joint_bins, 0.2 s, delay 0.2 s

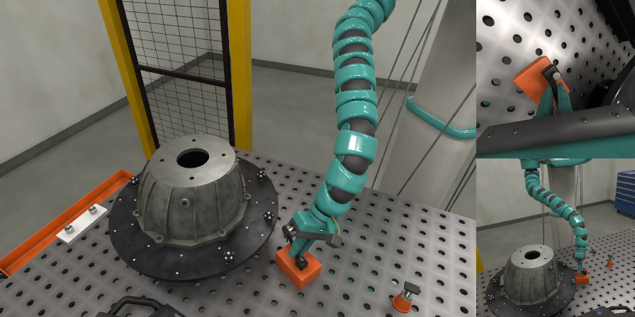R joints -27 26 -18 -3 -36 -19 -11, 606 335 75, 45 4 -89, 89 -2 45, 10. Torso joints 848. Camera 836 723 731, -18 -77 -62, -96 26 -4

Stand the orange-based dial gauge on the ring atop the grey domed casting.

143 134 116 125 138 126 133 1 128
